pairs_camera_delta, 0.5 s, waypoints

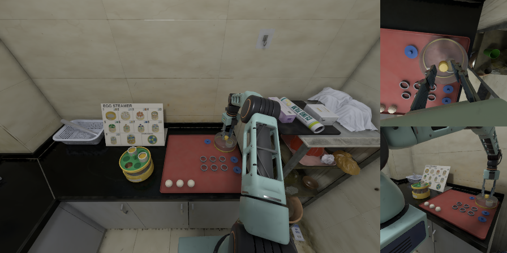R 251 63 952, 0 76 65, 93 -23 27, 46. Base. Camera 763, 0 -75 -66

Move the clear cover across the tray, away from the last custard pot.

position x=+0 y=+3 z=+3 rotation rx=+0.4 ry=+0.0 rz=+0.0 | base forward=+0 left=+0 turn_left=+0.0
